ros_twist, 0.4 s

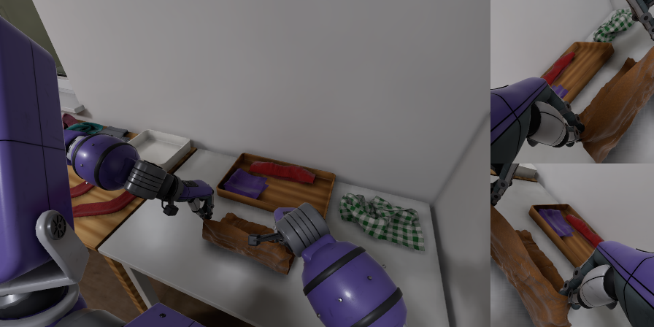R 464 -214 925, 3 1 -100, 93 37 3, 0, tips 14 49 124, 26 49 125, 3 45 125, -10 44 55. L 464 10 924, 3 -1 -100, -93 37 -4, 0, tips 17 -46 124, 25 -54 127, 5 -43 123, -11 -43 56. Base. Camera 85 -304 1468, 71 34 -61, 41 -91 -3

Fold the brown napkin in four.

right_twist: {linear: {x: 0.033, y: -0.002, z: -0.018}, angular: {x: -0.05, y: 0.13, z: -0.07}}
right_gripper: {position: 0.000}
right_thumb: {thumb_x: 0.000, thumb_y: 0.000, thumb_z: 0.000}
right_index: {index_x: 0.000, index_y: 0.000, index_z: 0.000}
right_middle: {middle_x: 0.000, middle_y: 0.000, middle_z: 0.000}
right_ring: {ring_x: 0.000, ring_y: 0.000, ring_z: 0.000}
left_twist: {linear: {x: 0.036, y: -0.003, z: -0.017}, angular: {x: 0.04, y: 0.12, z: 0.03}}
left_gripper: {position: 0.000}
left_thumb: {thumb_x: 0.000, thumb_y: 0.000, thumb_z: 0.000}
left_index: {index_x: 0.000, index_y: 0.000, index_z: 0.000}
left_middle: {middle_x: 0.000, middle_y: 0.000, middle_z: 0.000}
left_ring: {ring_x: 0.000, ring_y: 0.000, ring_z: 0.000}
cmd_vel: {linear: {x: 0.000, y: 0.000}, angular: {z: 0.000}}
